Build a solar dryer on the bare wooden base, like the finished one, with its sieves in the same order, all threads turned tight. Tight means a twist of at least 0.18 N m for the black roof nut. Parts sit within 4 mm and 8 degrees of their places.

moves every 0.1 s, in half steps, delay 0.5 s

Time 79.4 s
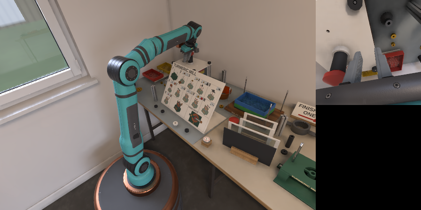C537 R533634545480594527419500441024

R433492565
R414492588
R404496606
R407506618
R416516627
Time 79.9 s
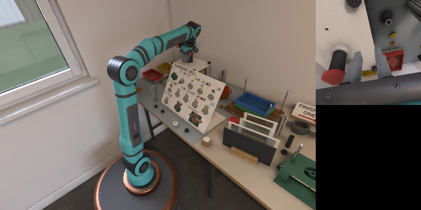C537 R531634548480594527419500441024

R431530633
R445542638
R464554639
R476564638
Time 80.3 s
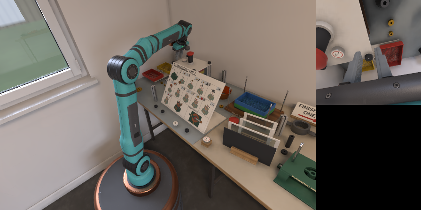C537 R516633564480594527419500441024

R493570636
R504576631
R514582627
R521586621
